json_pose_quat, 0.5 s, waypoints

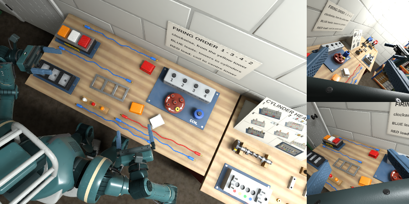R 286 -291 435, 80 47 -38, 53 -84 7, 110. L 433 123 431, 26 -96 -7, -86 -26 44, 110. Base. Camera 291 -374 1236, 16 7 -99, 36 -93 -1
{"right": {"position": [0.286, -0.291, 0.435], "rotation": [0.127, -0.792, -0.248, -0.543], "gripper": 0.110}, "left": {"position": [0.433, 0.123, 0.431], "rotation": [0.526, 0.665, -0.305, 0.434], "gripper": 0.110}, "base": [0.000, 0.000, 0.000]}

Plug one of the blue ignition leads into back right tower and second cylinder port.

{"right": {"position": [0.285, -0.292, 0.435], "rotation": [0.128, -0.792, -0.248, -0.543]}, "left": {"position": [0.433, 0.122, 0.431]}, "base": [0.021, 0.013, -0.014]}
